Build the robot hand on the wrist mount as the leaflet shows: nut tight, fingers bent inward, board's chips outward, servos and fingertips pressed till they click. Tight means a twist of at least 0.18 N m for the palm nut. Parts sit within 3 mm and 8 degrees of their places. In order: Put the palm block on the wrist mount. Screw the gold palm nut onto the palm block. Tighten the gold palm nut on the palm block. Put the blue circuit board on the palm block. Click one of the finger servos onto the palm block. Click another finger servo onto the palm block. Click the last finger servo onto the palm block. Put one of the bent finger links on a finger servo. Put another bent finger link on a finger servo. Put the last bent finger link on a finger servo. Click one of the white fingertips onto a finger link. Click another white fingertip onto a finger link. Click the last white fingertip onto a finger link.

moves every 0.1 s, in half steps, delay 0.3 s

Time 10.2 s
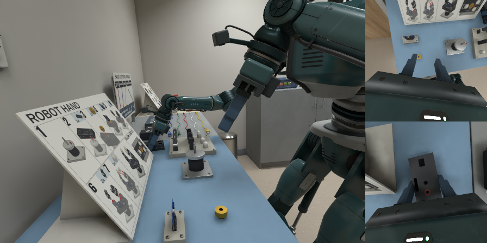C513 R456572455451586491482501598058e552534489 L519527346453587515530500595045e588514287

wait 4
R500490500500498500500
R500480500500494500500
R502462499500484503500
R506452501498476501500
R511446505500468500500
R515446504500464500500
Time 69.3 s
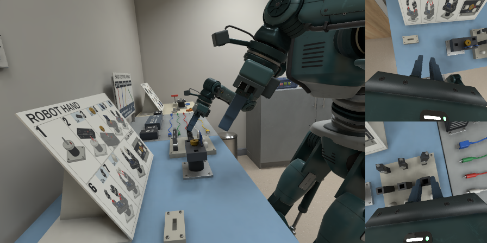C513 R501558467447585497496500600023e582541515 L519527346452587515530500595018e592489280

R503434422e410446474
R502440414e410442461
R504444410e414436453 L500498500
R505446408e419432445
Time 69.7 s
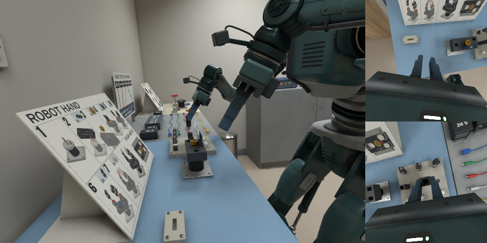C513 R502541455447585498496500600023e562530511 L519527346452587515530500595018e592489280

R504452406e425428441
R504458403e433424435
R503462402e442420431
R505470400e453422425
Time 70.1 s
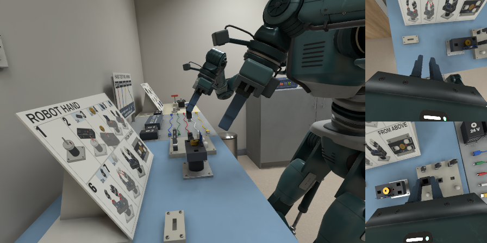C513 R503530435447585498496500600023e545515500 L519527346452587515530500595018e592489280

R505478398e463420421
R506490395e472426417
R505504398e483454411
R507528407
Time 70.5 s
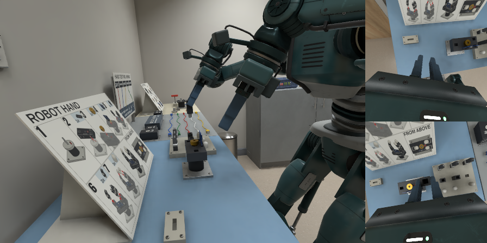C513 R503523416447585498497500600023e536503488 L519527346452587515530500595018e592489280

R506550419
R503566443
R504572468
R502558486
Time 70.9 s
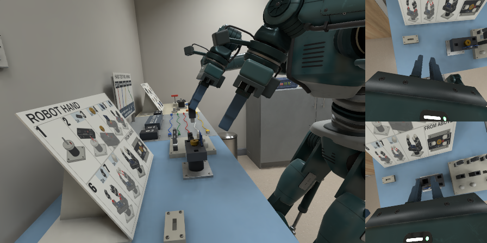C513 R504525393447585499497500600023e532494465 L519527346452587515530500595018e592489280

R503536493
R502516499
hold
hold
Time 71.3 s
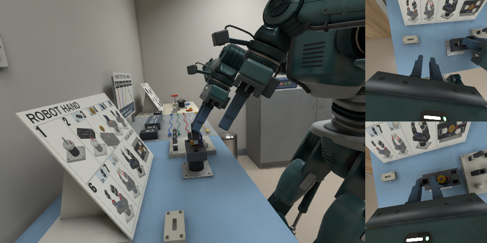C513 R505538386447585498497500600023e533500462 L519527346452587515530500595018e592489280

hold
R497502500
R496506501
R498512501
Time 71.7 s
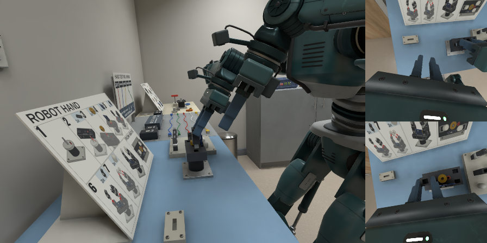C513 R505539386447585498496500600023e533500462 L519527346452587515530500595018e592489280

R500516500
R500516500
R500516500
R500516500
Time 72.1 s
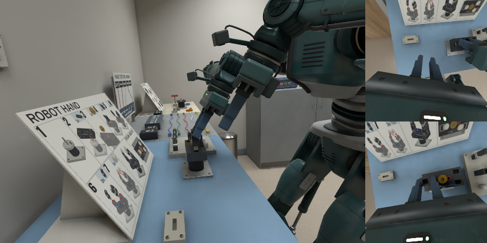C513 R504542386447585498496500600023e533501462 L519527346452587515530500595018e592489280

R500512500
hold
hold
R500508500
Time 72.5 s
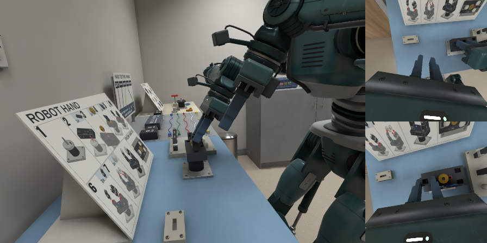C513 R504545386447585498497500600023e534503462 L519527346452587515530500595018e592489280

R500516500
R500520500
R500524500
R500524500500500497500
R500524500
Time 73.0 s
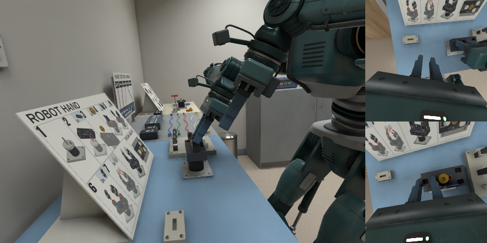C513 R504545386446584498497500600023e534503462 L519527346452586515530500595018e592489280

hold
R500522500
R500516500
R500508500
R500500500
R500494500
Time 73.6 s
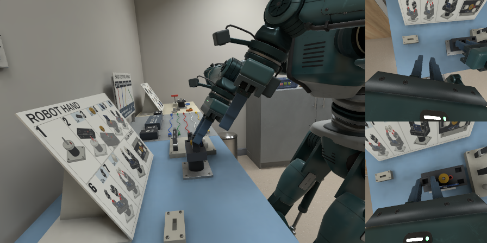C513 R504545386446584498497500600023e534503462 L519527346452586515530500595018e592489280

R500492500
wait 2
R500492500500500500510
R500492500500500500509
hold
